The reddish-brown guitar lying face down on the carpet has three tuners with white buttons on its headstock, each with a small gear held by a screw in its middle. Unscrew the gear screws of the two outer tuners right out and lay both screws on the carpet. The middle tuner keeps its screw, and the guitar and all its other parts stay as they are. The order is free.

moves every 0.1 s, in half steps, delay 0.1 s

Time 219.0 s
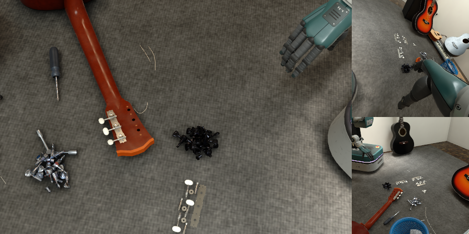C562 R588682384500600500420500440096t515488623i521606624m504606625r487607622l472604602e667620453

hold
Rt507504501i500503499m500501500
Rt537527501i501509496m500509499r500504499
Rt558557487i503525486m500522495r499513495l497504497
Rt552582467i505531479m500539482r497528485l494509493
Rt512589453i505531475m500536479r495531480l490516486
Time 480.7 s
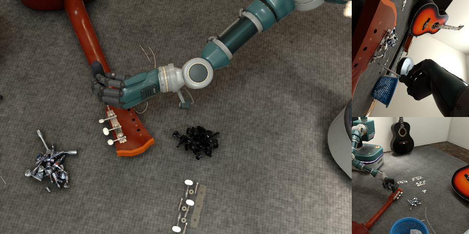C562 R472713381418524552445489417019t505528623i522561625m504563626r488564623l473560609e584674423

R494500497508582485500
R494498497508582485500
R494498497507574487500t504523493m501493497
R495496498506566490500
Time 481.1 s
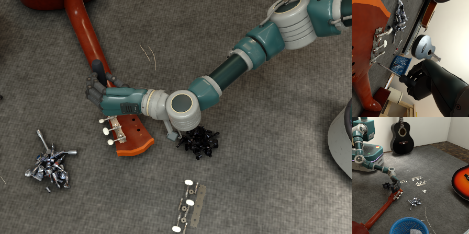C562 R472715382466528590407501464019t505528623i522561625m504563626r488564623l473560609e576680395

R495496498505554493500
R497496499504542495500
R500496500505526497500
R500494500503512501500
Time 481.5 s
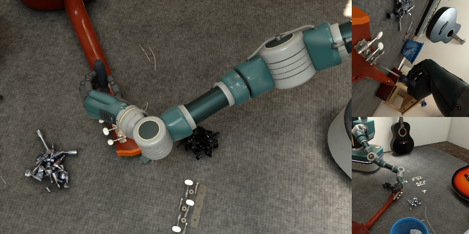C562 R472715382495526596400507493019t504528623i522561625m504563626r488564623l473560609e569672370

hold
R501496502501500502500
hold
hold
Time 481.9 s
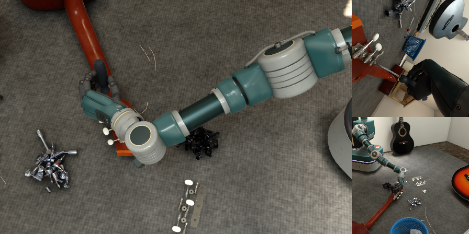C562 R472715382498526597400506496019t504528623i522561625m504563626r488564623l473560609e569671369

hold
R503496501
R504496500
R504498500
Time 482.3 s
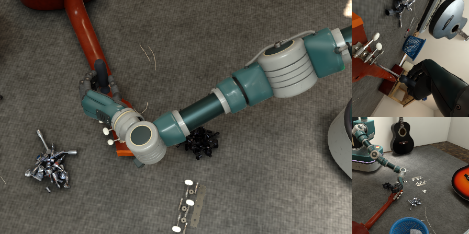C562 R473715382498525597400506496019t504528623i522561625m504563626r488564623l473560609e569672370

hold
R503500501
hold
R502502499
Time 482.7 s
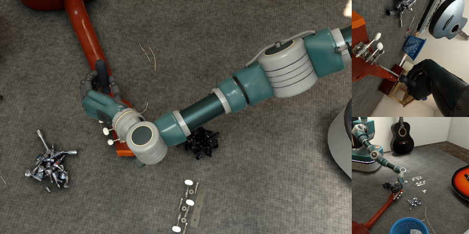C562 R473715382498525597400506496019t504528623i522561625m504563626r488564623l473560609e569672370

hold
R502502499
R502504499
hold
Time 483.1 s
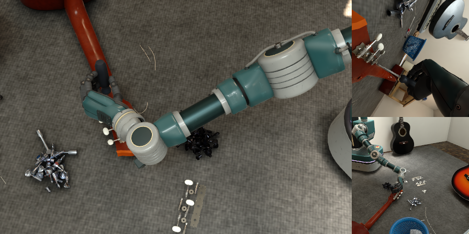C562 R473716382498525597400506496018t504529623i522561625m504563626r488564623l473560609e569671369

Rm500493498r500496499l501499500
hold
hold
R504502498499496503500
R504502500499492503500
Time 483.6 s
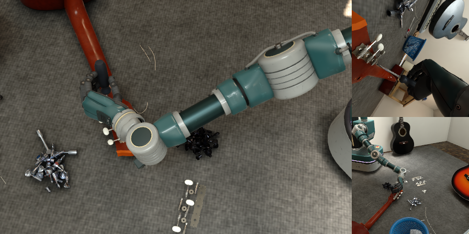C562 R473716382497525597400505495018t503529623i522561625m504563626r487564623l473560609e569672369

R504504500499486503500
R504504500497478504500
R506504499496468505500e526534592
R507504501496458505500
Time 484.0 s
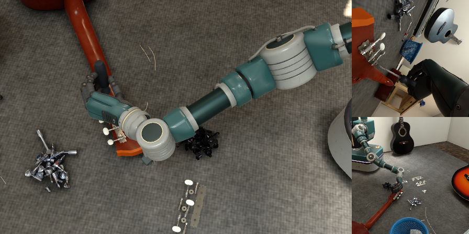C562 R473716382478526594403502476018t503529623i522561625m504563626r487564623l473560609e573679383

R509504500497448506500
R509504500496440509500
R510504502494436510500t507522494i499490497r500495498l501499500
R510504502494436510500
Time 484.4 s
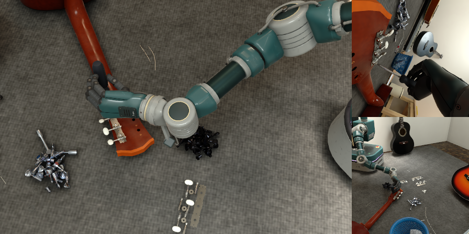C562 R472715381444526579418495443018t503529623i522561625m504563626r487564623l473560609e581680408

R510502502494436510500
R508502503494436510500
R509502504496440509500
R506502503496446509500e512464548
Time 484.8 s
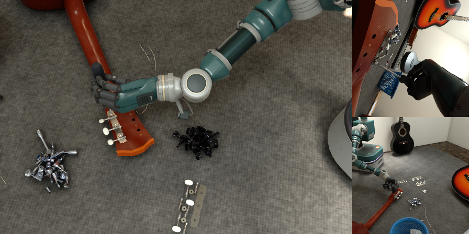C562 R473715380414523546451487414019t504528623i521561625m504563626r487564623l474560609e586672426

R506502503497450508500e495458534
R505502504497454506500
R505502504497454506500
R505502504497452506500
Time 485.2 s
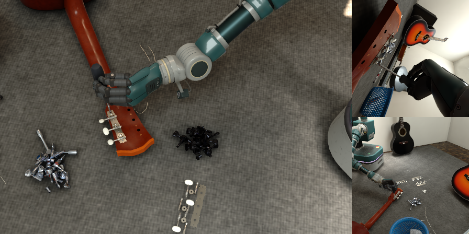C562 R473715380403518515482483403019t504528623i521560625m504563626r487564623l474560609e584664432

R506500506496444509500
R506502506496442509500
R506502503497446506500t506523493m500493497r501497499l499500500
R505502502498456505500
